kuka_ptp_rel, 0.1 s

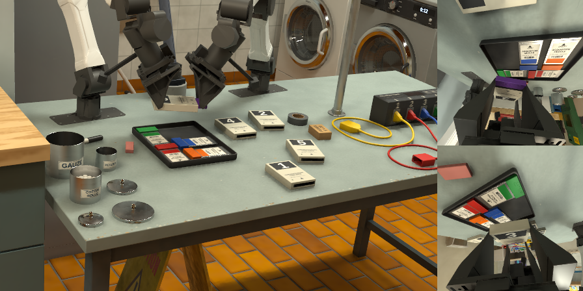R joints 10 -27 131 55 64 -50, 261 -218 104, 24 49 -84, -91 42 -1, 70. L joints 53 38 60 66 60 -60, 310 -112 104, -25 -50 -83, 89 -45 1, 53. Camera 1700 -1182 714, -71 59 -38, 60 79 10

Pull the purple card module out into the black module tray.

R: PTP_REL {A1 -1.59, A2 -0.83, A3 0.00, A4 0.00, A5 -1.21, A6 -1.24}
R: GRIP(59.7)
L: PTP_REL {A1 -0.05, A2 -0.62, A3 0.70, A4 -1.38, A5 -0.02, A6 0.01}
L: GRIP(42.7)
